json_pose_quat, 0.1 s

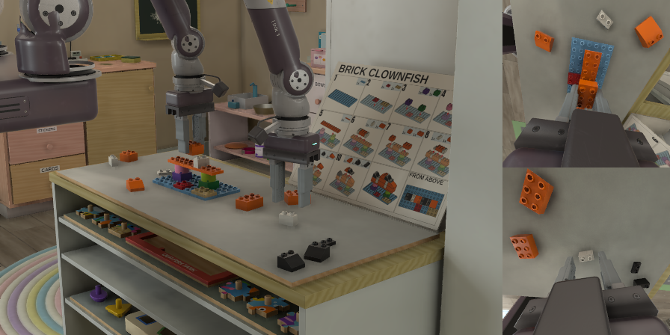R 443 -319 60, 0 0 -100, 30 -96 0, 46. L 441 8 101, 0 0 -100, 100 5 0, 31. Base. Camera -455 -1345 472, 60 76 -25, 79 -62 -1
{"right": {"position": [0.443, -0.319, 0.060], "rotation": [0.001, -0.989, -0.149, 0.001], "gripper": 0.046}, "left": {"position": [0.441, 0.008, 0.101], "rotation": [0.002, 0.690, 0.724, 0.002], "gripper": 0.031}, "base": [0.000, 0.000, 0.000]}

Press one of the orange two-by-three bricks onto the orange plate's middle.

{"right": {"rotation": [0.001, -0.989, -0.148, 0.001]}, "left": {"gripper": 0.000}}
